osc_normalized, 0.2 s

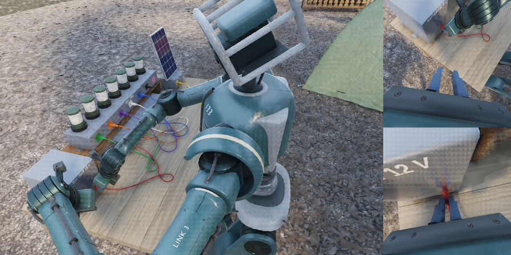R 547 113 44, 50 -1 -86, -1 -100 0, 11. L 415 309 223, 21 -42 -88, -91 -42 -1, 25. Base. Camera -23 609 813, 27 -75 -61, -95 -30 -5

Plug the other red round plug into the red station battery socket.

[0.036, -0.004, 0.000, 0.010, -0.009, -0.004, 1.00, 0.000, 0.000, 0.000, 0.000, 0.000, 0.000, 0.54, 0.000, 0.000, 0.000]
